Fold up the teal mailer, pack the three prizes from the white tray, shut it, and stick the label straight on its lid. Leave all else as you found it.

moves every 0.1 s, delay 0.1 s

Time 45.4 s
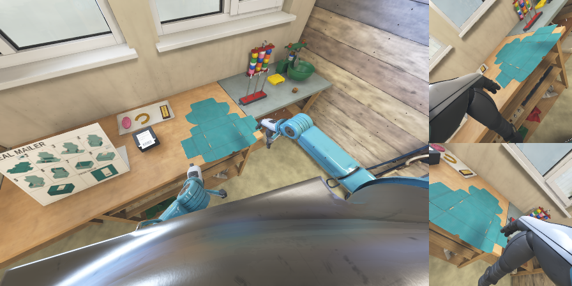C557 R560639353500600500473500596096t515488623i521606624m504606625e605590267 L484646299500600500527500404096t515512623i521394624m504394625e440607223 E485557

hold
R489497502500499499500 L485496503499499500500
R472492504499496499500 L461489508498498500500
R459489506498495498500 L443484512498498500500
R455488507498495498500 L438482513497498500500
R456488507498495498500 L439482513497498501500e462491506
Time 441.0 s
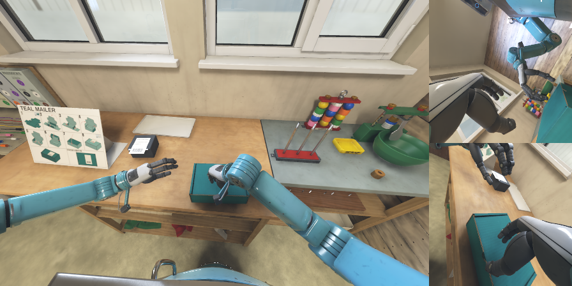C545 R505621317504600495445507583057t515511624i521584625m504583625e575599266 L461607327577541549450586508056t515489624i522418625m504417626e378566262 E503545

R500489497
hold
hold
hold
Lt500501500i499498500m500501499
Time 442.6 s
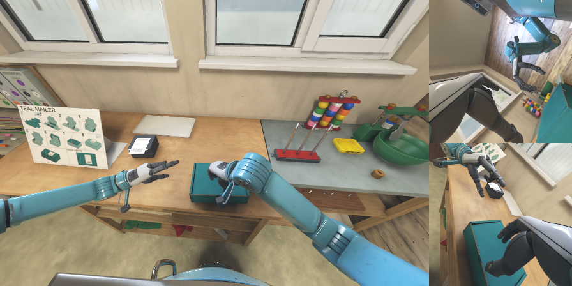C545 R505613315500600500445500584057t515511624i521583625m504583625e576599267 L461607327577541549450586508071t516512623i516394623m506456575e378566262 E503545

R526499513500494500500t500510500i500490500m500491500 L481506505498494499500t499486501i499516502
R544499522500490500500t500512500i500488500m500488500 L469511508496489498500t500485501i500517502
R552499526500488500500t500511500i500488500m500488500 L464513509495487497500t500488500i500513500
R553499526500488500500t500510500i500488500m500488500 L463513509496487497500t500488500i500511500
R553499526500488500500t500510500i500488500m500488500 L462513510496487497500t500487500i500511500
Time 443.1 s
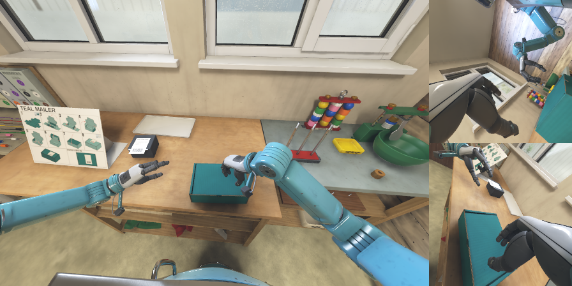C545 R520613323501600500435500576034t515522624i521571625m504571625e589594267 L449611330571541557452588497047t515497624i515412626m506456575e377566259 E503545

R552499526500488500500t500510500i500489500m500489500 L463512510495487497500t500487500i500512500
R552499526500488500500t500509500i500494500m500495500 L464512510495487497500t500489500i500512500
R552499526500488500500t500504500i500496500m500496500 L464513510495487497500t500491500i500506500
R552499525500488500500t500500499m500499500 L463513510496487497500t500499500
R546499522500490500500t501504498i500495498m500497499 L463513510496487498500t501491498i501512497m500500498
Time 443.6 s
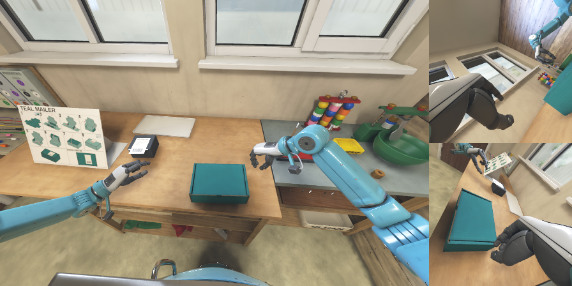C545 R548612337500600500420500561008t515535625i521558626m504558625e605584267 L429618335559543568459589479022t515480624i515429626m506456574e376567255 E503545

R527499513500494500500t500501500i500499500m500499500 L464513509495487498500t500499500i500502500m500500499
Rt500504499i500498499m500498499 L464513509495487497500t500495499i500505499
Rt501508498i500496498m500497499 L463513510495486497500t501487497i502512497m500500498e502504501
Rt500500501i500502500m500501500 L463512511495486497500t500500501i500498500m500500501
Ri500503501 L465512513496487498500
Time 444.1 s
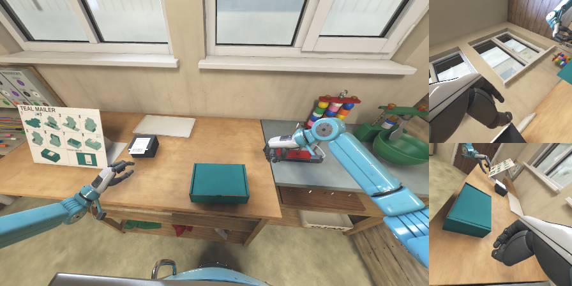C545 R560612343500600500415500553001t515539623i521554624m504555625e608580268 L409625341545546577471588464011t515473623i516437624m506457573e377569254 E503545

L470513516496488498500t499507502
L482513525497491498500i499496501
L496512533498494499500
L508511538499497500500
L511509534
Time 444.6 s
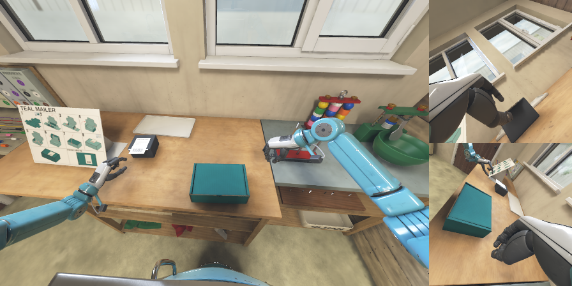C545 R560612342500600500415500553005t515537625i521557625m504557625e608580268 L397631352532549581481587454016t515475625i515431625m506457574e382576259 E503545

L508504520
R500500500
hold
hold
L504501509
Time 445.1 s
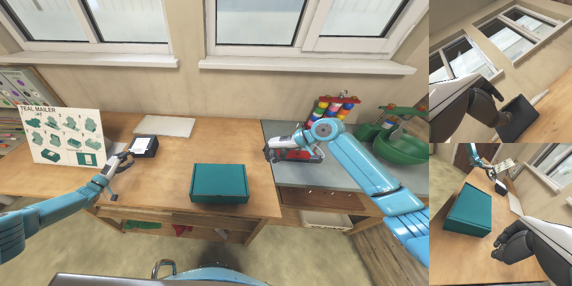C545 R560612342500600500415500553005t515537625i521557625m504557625e608580268 L400633361531550581482587454016t515475625i515431625m506457574e389580265 E503545

L507501518
L509500522
L508499520
L505500513
hold
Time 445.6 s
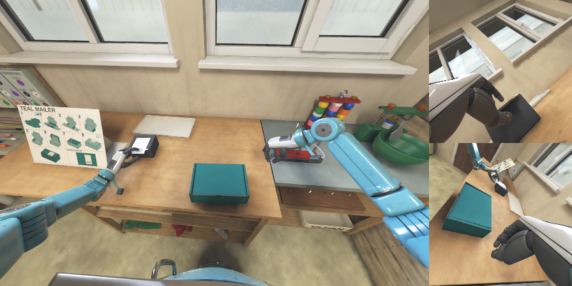C545 R560612342500600500415500553005t515537625i521557625m504557625e608580268 L403633369532550581482587454016t515475625i515431625m506457574e396583272 E503545

hold
hold
hold
Lt500496500i500503500
Lt500493500i500505500
Li500505500
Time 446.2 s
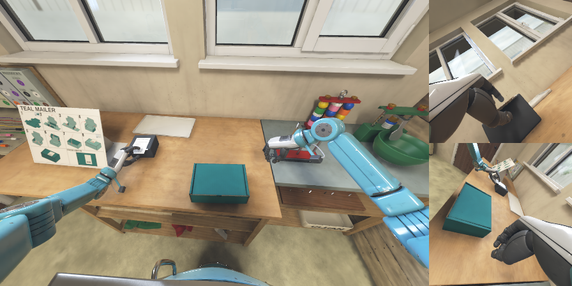C545 R560612342500600500415500553005t515537625i521557625m504557625e608580268 L403633370531550581482587454014t515474625i515432625m506457574e397583273 E503545

Lt500495500i500505500
Lt500495500i500505500
Lt500495500i500505500
Lt500495500i501506500
Lt500495500i501506500
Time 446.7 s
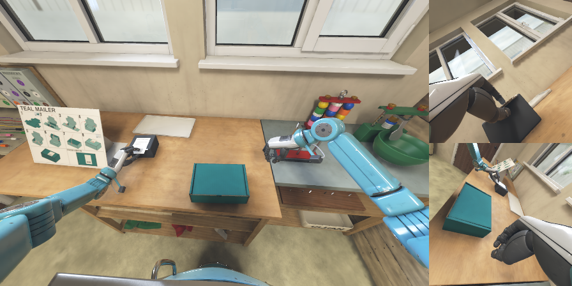C545 R560612342500600500415500553005t515537625i521557625m504557625e608580268 L403633370531550581482587454002t515465625i515440626m506457574e397583273 E503545

Lt500495500i500501500
Lt500495500
Li500502499
Lt500497498i501508498
L500499500t501495497i502511497m500500497
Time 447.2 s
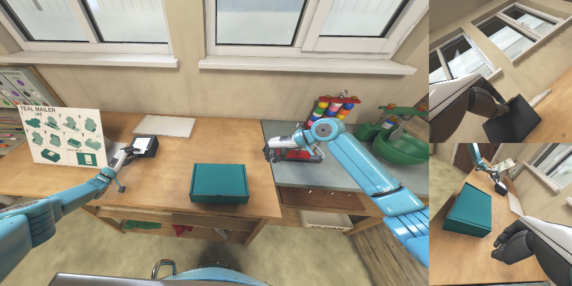C545 R560612342500600500415500553005t515537625i521557625m504557625e608580268 L403633370531550581482587454000t515459625i516441626m506456574e397583273 E503545

L500497499t501494497i502511497
L499495497t500494498m500500497
L498492496t500494498i501510497m500500497
L497488493t500493498i501510497m500500497
L496482489t501492497i502510496m500500497
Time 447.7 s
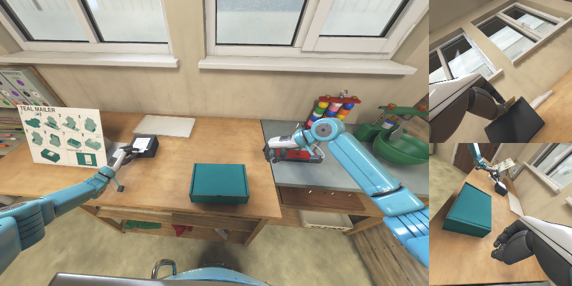C545 R560612342500600500415500553005t515537625i521557625m504557625e608580268 L403631369531550581482587454000t516458623i516446625m506456570e394581271 E503545

L494475485t501490496i502510496m500500497e470476481
L491467479t501490496i502510496m500500497
L489463472t501489496i502511496
L486463463i502512495m500499498
L489465459t502488495i502513494m500499498
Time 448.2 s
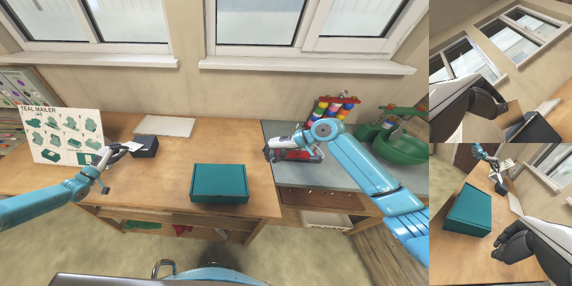C545 R560612342500600500415500553005t515537625i521557625m504557625e608580268 L399616359531550581482586453000t516457623i517447625m506456566e378568259 E503545

L514472470
L543479485
L559483493500501499500
L561484494i502513495m500500498
L561488493499503497500
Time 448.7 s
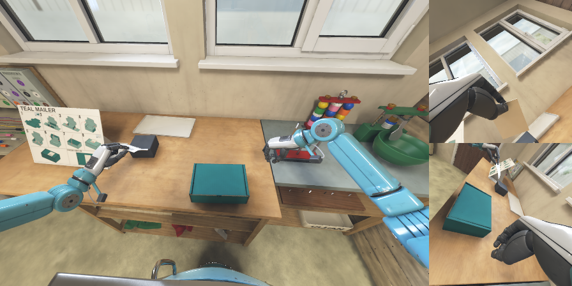C545 R560612342500600500415500553005t515537625i521557625m504557625e608580268 L414603347531550581482586453000t516457623i517447625m506455564e370555249 E503545

L561492495498504494500e507516510
L561496497498505492500e510521514
L561498498498505491500
L561499497497506490500
L561498497497506490500
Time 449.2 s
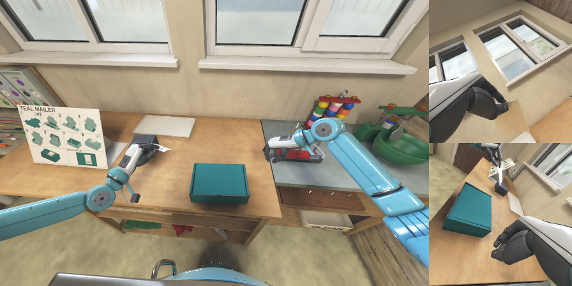C545 R560612342500600500415500553005t515537625i521557625m504557625e608580268 L447600345543548576489587451000t516457623i518447625m506455562e374564254 E503545

L561499497497506491500
L561499498497505491500
L560499498497505491500e532529520
L556499497497505491500e532525519
L536499498498504494500
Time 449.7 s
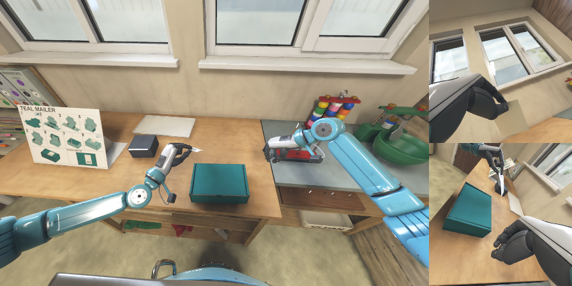C545 R560612342500600500415500553005t515537625i521557625m504557625e608580268 L479599344558544569499585447000t516457623i518447625m506455562e388581263 E503545

hold
L500500500
L499500500t503488495i501514494
hold
B498497505
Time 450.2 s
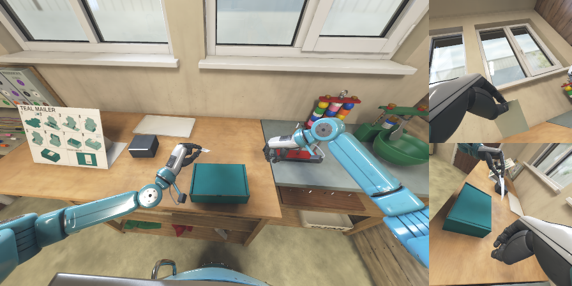C545 R560612342500600500415500553005t515537625i521557625m504557625e608580268 L486599343561543567501584446000t517457623i518447625m506455562e394585266 E503545

B492488518
B484476536
B478465551
B475460558
B475460558
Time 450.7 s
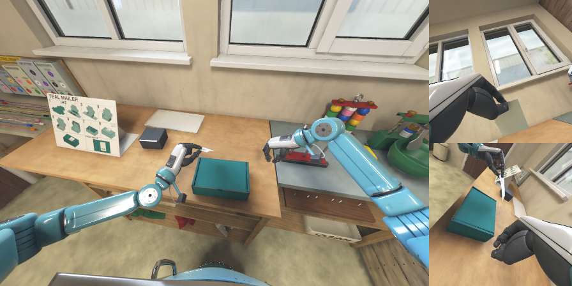C545 R560612342500600500415500553005t515537625i521557625m504557625e607580268 L486599343561543567501584446000t517457623i518447625m506455562e393585270 E503545

B479465552
B484474539
B492486520
hold
hold
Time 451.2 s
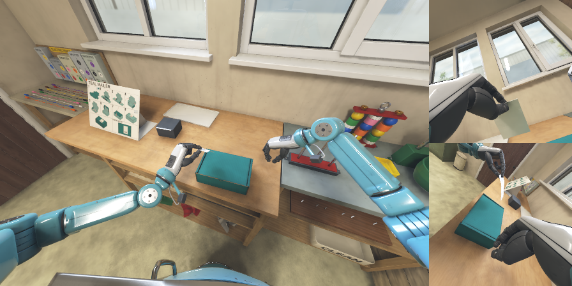C545 R560612343500600500415500553005t515537625i521557625m504557625e607580269 L485599343561543567501584446000t517457623i518447625m506455562e393585266 E503545

hold
hold
hold
Lt504488495
hold
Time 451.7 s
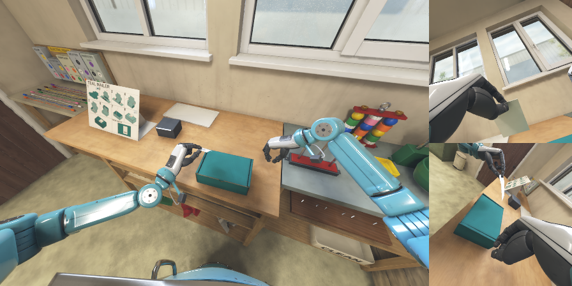C545 R560612342500600500415500553005t515537625i521557625m504557625e608580268 L486599343561543567501584446000t517457623i518447625m506455562e394585266 E503545

hold
L504500500
L522503500500499500500
L541507500
L552509500500498500500
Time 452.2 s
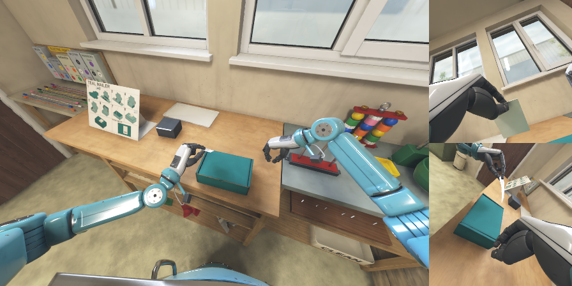C545 R560612342500600500415500553005t515537625i521557625m504557625e608580268 L492600343561542567501584446000t517457623i518447625m506455562e397587267 E503545

L553509500
L553509500500498500500
L549509500e546513510
L531515500
L511522500
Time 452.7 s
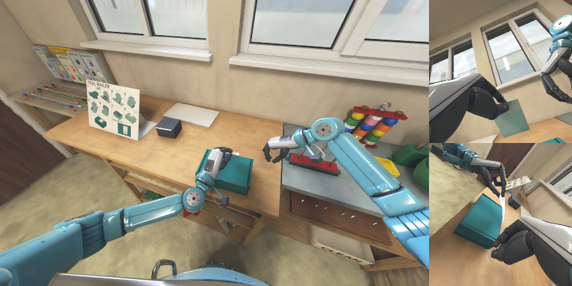C545 R560612342500600500415500553005t515537625i521557625m504557625e608580268 L518605344559542569503584446000t517457623i518447625m506455562e421598272 E503545

L499524497500500501500
L498521493501501501500
L497519489502503503500
L496519487503505506500
L496519487504505507500
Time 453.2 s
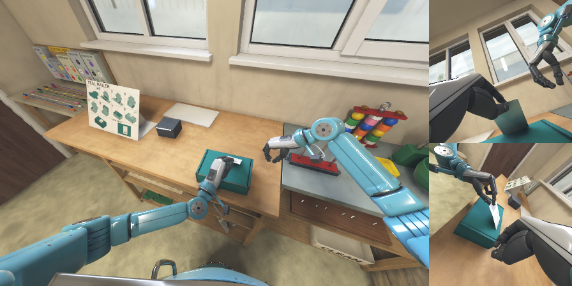C545 R560612342500600500415500553005t515537625i521557625m504557625e608580268 L518616340559543568498585448000t517457623i518447625m506455562e424600270 E503545

R497501502 L497518490503504506500
R482509511 L498517492
R464517520500499500500 L498514495501501501500
R452520522 L499511496
R453519518 L499508498
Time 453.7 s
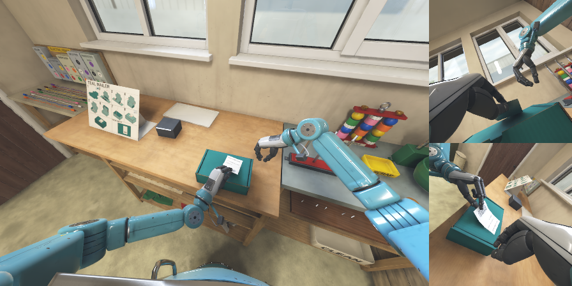C545 R550617348500600499415500552005t515537625i521557625m504557625e602581273 L517625336560544567490587452000t517457623i518447625m506455562e422600269 E503545

R470511510 L500505499
R489504503
hold
hold
Lt505488495
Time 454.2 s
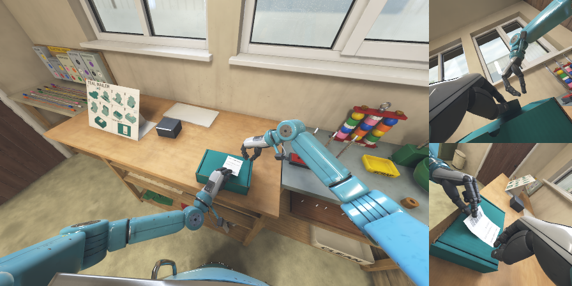C545 R540621351500600500415500552005t515537625i521557625m504557625e592583278 L517626335560544567490587452000t517457623i518447625m506455562e423600268 E503545

hold
hold
L499500500500497500500
L498500501500495500500e503502498
L498500501500494500500
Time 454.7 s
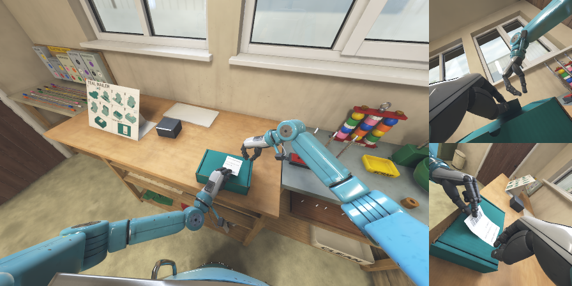C545 R540621351500600500415500552005t515537625i521557625m504557625e593583278 L516626336558544569491587452000t518457623i518447625m506455562e423601268 E503545

L498500501500494500500
hold
hold
hold
R479502507
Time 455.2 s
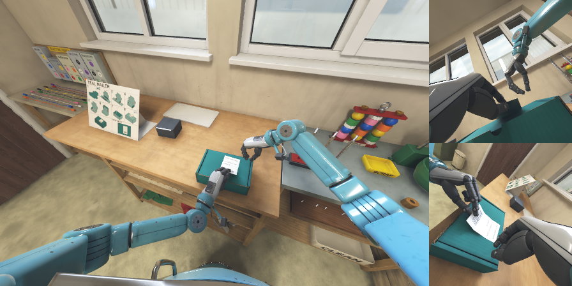C545 R540621351500600500415500552005t515537625i521557625m504557625e593583278 L515626336553544572494587451000t518457623i518447625m506455562e425602267 E503545

R459506512
R453514513
R463521511
R479521506
R493516502
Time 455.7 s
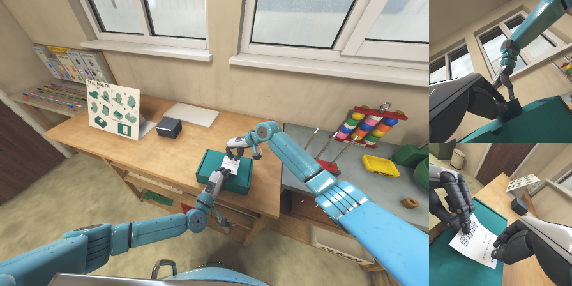C545 R522627356500600499415501552005t515537625i521557625m504557625e580583284 L516626336553544572494587451000t518457623i518447625m506455562e425602267 E503545

R500509500
hold
hold
R501496499 L501501502
R500488497 L502502504
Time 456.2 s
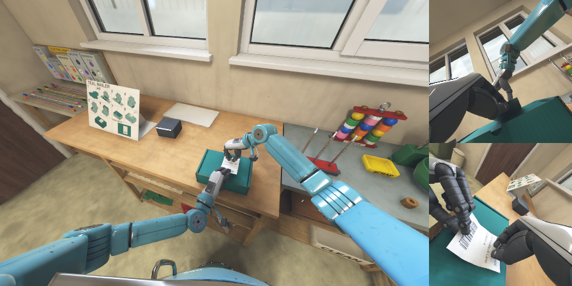C545 R521629357500600500415500552005t515537625i521557625m504557625e577584285 L516626336554544572494587451000t518457623i518447625m506455562e425602267 E503545

R498483491 L502502506
R496486483 L501502505
R495494479 L501501503
R495502482 Lt503489496
R496509489
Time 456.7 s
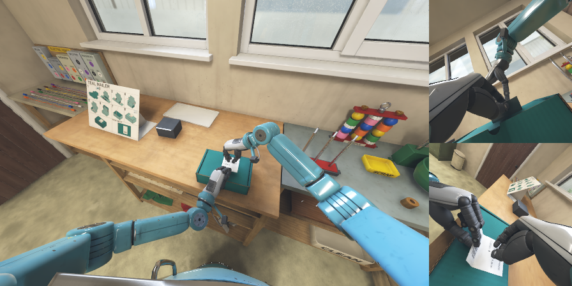C545 R520623350500600500415500552005t515537625i521557625m504557625e581585282 L516627338554544572494587451000t519457623i518447625m506455562e426602268 E503545

R498513495
R500515498 L500501501
R500514499
R500509500
R500505500
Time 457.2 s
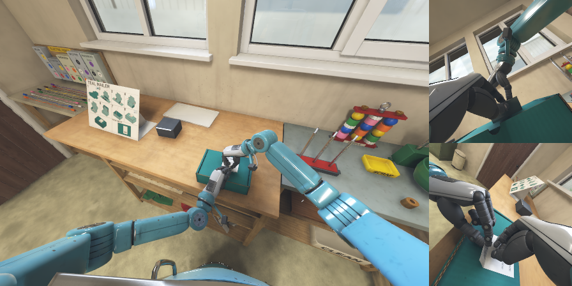C545 R519629348500600500415500552006t515536625i521557625m504557625e581588279 L516627338554544572494587451000t519457623i518447625m506455562e426602268 E503545

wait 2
Lt501494498i500507497
Rt500501499 Lt500501500i500501500
Li500499500
Lt500502500i500499500
R500505500 Lt500503500i500498499
Lt500504500i500498499
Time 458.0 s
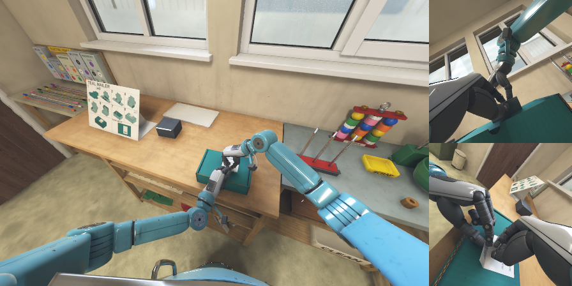C545 R519629348500600500415500552006t515536624i521556625m504557625e581588279 L516627338553544572494587451000t518458623i518445625m506455562e426602268 E503545

Lt499512501i499491500m500501504
Lt497515502i498492501m500501506
Rt500505499i500498499m500499500 Lt497516502m500499507
Rt501508497i500495498m500498499 Lt496515502i498498500m500500506
Lt496512501i499499500m500500502
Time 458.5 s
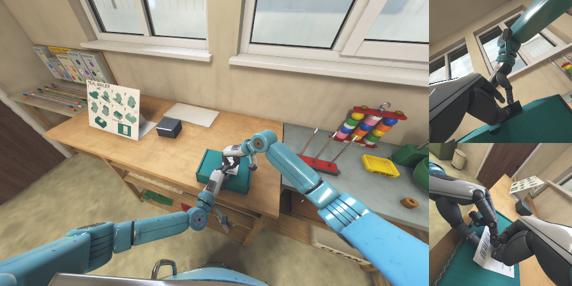C545 R519629348500600500415500552004t515537624i521555625m504556625e581588279 L516627338554544572495587451008t517469624i516436626m506456569e426602268 E503545

Rt501505499i500498500 L500500502t496510501m500500502
L500500502m500500502
L499500501
Rt500498501i500504501m500502501 L499499501t497506501m500500502
L499498501t497504501m500500502
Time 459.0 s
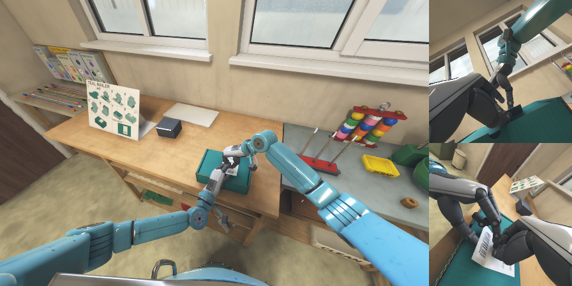C545 R519629348500600500415500552000t515538624i521553624m504555624e581588279 L516626338554544572495587451015t515476624i516435626m507456572e426602268 E503545

Rt500498501i500504501 L499498500t498502501
Rt500498501m500501501 Lt498499500
L498499498t499497500
L498498496t499496499
L497498493t499495499
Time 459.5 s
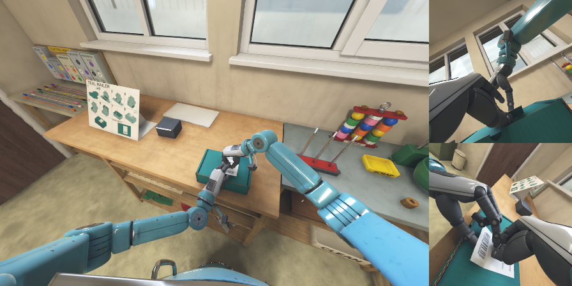C545 R519629348500600500415500552005t516537624i521557625m504556625e581588279 L516625338553544572494587451016t514478625i516435626m507456574e425602267 E503545

L496498490t500494499
L497500493t502496500
hold
hold
hold
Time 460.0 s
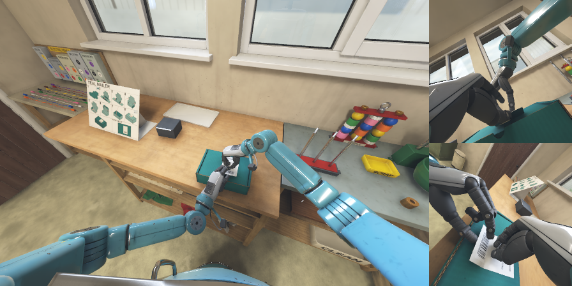C545 R519629348500600500415500552005t516537625i521557625m504557625e581588279 L515625335553544572494587451010t515471625i516435626m507456574e423602266 E503545

Rt499499500
hold
Rm500501501
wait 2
Rm500502501 L483495485
L464490471e459492483
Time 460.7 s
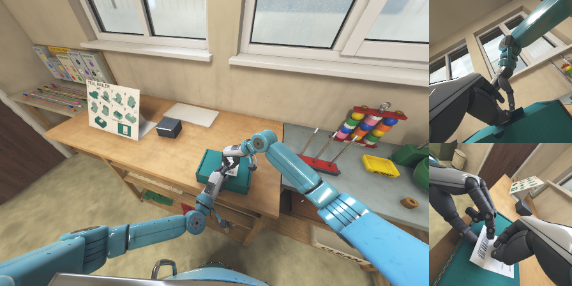C545 R519629348500600500415500552005t516536624i521557625m504556625e581588279 L515625335554544572494587451010t515471625i516435626m507456574e423602266 E503545

Rt498500500 L448486476e447484485
R501504500 L442483493e447476491
R501497500 L441483509e450470495
R500489498 L442482519e456466499
R497485490t501500500 L443482523e462465500
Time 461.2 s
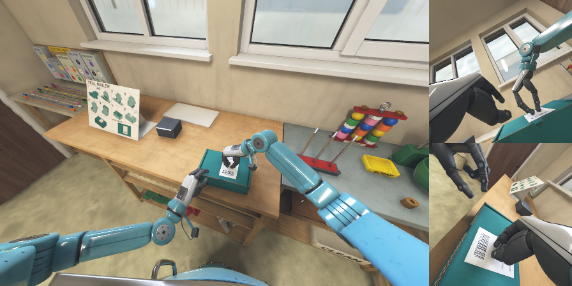C545 R519629347500600500415500552006t514536624i521557625m504557626e581588279 L490617327553544572494587451010t515471625i516435626m507456574e398593259 E503545

R495488481m500499499 L443483524e466464499
R494497477 L443483525
R494506478 L447484523
R496515487 L466490515
R498518495
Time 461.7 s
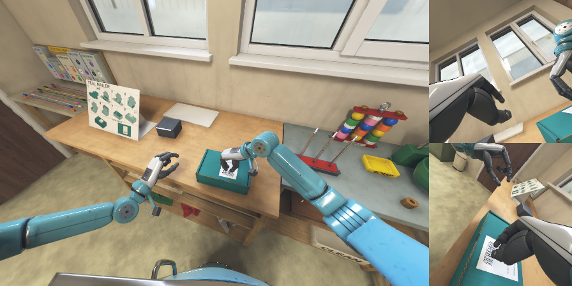C545 R517626339500600500415500552006t515536624i521557625m504557625e584590275 L460608340554544572494587451010t515471625i516435626m507456574e381574258 E503545

R500513499
R500505500 L501500500
hold
R500505500t500501500
hold
hold
